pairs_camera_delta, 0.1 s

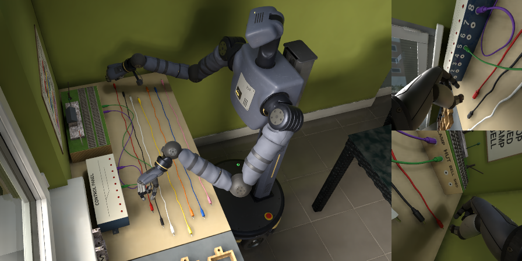R -433 -267 1983, -33 16 93, -89 27 -36, 8, tips 15 30 125, 15 63 125, 6 44 74, -10 40 66, -21 39 59. L -193 271 1532, 2 97 23, 98 -7 21, 8, tips 15 -30 124, 16 -63 125, 6 -44 74, -10 -40 66, -21 -39 59. Base. Camera 1413, 5 -65 -76

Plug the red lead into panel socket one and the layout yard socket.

R: position x=+0 y=-3 z=+9 rotation rx=-1.3 ry=+3.7 rz=+3.3 grip=+1 thumb thumb_x=+0 thumb_y=+1 thumb_z=-1 index index_x=+0 index_y=+0 index_z=+0 middle middle_x=+0 middle_y=+0 middle_z=+0 ring ring_x=+0 ring_y=+0 ring_z=+0 little little_x=+0 little_y=+0 little_z=-1 | L: position x=+8 y=+9 z=+2 rotation rx=+3.2 ry=-2.6 rz=-3.1 grip=-1 thumb thumb_x=+0 thumb_y=+0 thumb_z=+0 index index_x=+0 index_y=+0 index_z=+0 middle middle_x=+0 middle_y=+0 middle_z=+0 ring ring_x=+0 ring_y=-1 ring_z=-1 little little_x=+0 little_y=+0 little_z=+0 | base forward=+0 left=+0 turn_left=+0.0
